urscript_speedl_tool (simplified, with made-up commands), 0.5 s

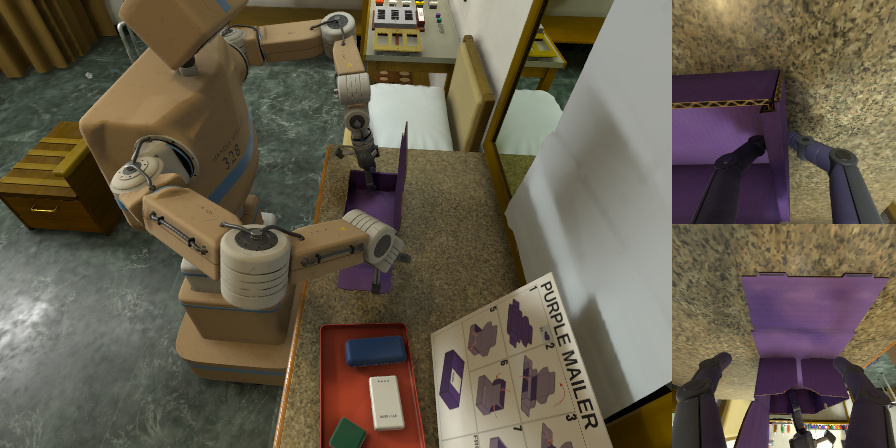R 98 737 552, 8 83 56, -99 -1 16, 118, tips 0 -69 146, 0 66 147. L 111 765 837, 25 97 -7, 14 3 99, 2, tips 0 9 143, 0 -10 144. Base. Camera 785, 0 75 66, 100 0 0

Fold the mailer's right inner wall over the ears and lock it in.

right: speedl(in_tool([0.052, -0.023, -0.043, 0.00, 0.36, 0.03]), a=5)
right: rq_move(90)
right: set_thumb([0.000, 0.032, 0.001])
right: set_index([0.000, -0.037, 0.000])
left: speedl(in_tool([0.000, 0.000, 0.000, 0.00, 0.00, 0.00]), a=5)
left: rq_move(255)
left: set_thumb([0.000, 0.000, 0.000])
left: set_index([0.000, 0.000, 0.000])
set_base([0.000, 0.000, 0.000])
